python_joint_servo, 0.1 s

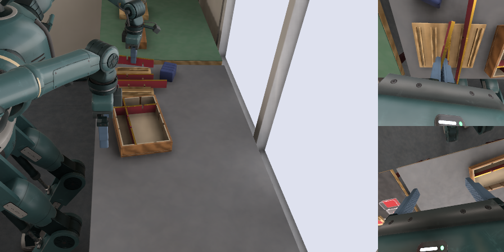R joints -13 120 31 130 -58 82 -130, 312 -275 249, 0 0 -100, 0 100 0, 110. L joints 111 68 -119 113 -86 78 31, 408 323 101, 0 0 -100, -20 -98 1, 4. Torso joints 355. Base. Camera 351 -1081 918, 17 76 -63, 99 -14 10
right.servo_j([-0.234, 2.099, 0.542, 2.266, -1.010, 1.436, -2.278])
right.gripper.move(0.110)
left.servo_j([1.940, 1.179, -2.079, 1.968, -1.500, 1.365, 0.546])
left.gripper.move(0.004)
torso.move(0.355)
base.move(0.000, 0.000, 0.000)

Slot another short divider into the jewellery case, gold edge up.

left.servo_j([1.926, 1.092, -2.070, 1.986, -1.485, 1.350, 0.325])
left.gripper.move(0.000)
